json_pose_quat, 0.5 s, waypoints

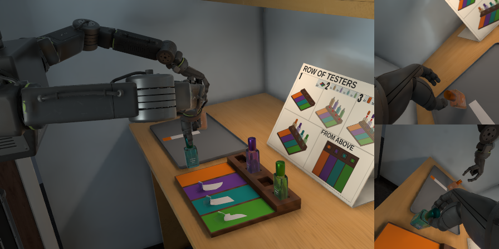R 495 134 111, 2 -1 -100, 5 100 -1, 16, tips 13 25 104, 20 55 106, 5 53 105, -8 34 51, -18 33 47. L 596 441 151, 0 0 -100, -100 -10 0, 39, tips 13 -14 104, 20 -65 105, 5 -66 106, -8 -33 56, -18 -33 50. Base. Camera 344 -901 604, 13 91 -39, 97 -19 -12
{"right": {"position": [0.495, 0.134, 0.111], "rotation": [0.012, 0.023, 1.000, -0.003], "gripper": 0.016, "thumb": [0.013, 0.025, 0.104], "index": [0.020, 0.055, 0.106], "middle": [0.005, 0.053, 0.105], "ring": [-0.008, 0.034, 0.051], "little": [-0.018, 0.033, 0.047]}, "left": {"position": [0.596, 0.441, 0.151], "rotation": [0.001, -0.741, 0.671, 0.001], "gripper": 0.039, "thumb": [0.013, -0.014, 0.104], "index": [0.020, -0.065, 0.105], "middle": [0.005, -0.066, 0.106], "ring": [-0.008, -0.033, 0.056], "little": [-0.018, -0.033, 0.050]}, "base": [0.000, 0.000, 0.000]}

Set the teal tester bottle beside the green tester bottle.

{"right": {"position": [0.496, 0.135, 0.120], "gripper": 0.001, "thumb": [0.013, 0.038, 0.100], "index": [0.019, 0.048, 0.104], "middle": [0.005, 0.046, 0.102], "ring": [-0.008, 0.034, 0.048], "little": [-0.018, 0.034, 0.044]}, "left": {"position": [0.596, 0.441, 0.152], "thumb": [0.012, -0.013, 0.105], "middle": [0.005, -0.066, 0.105]}}
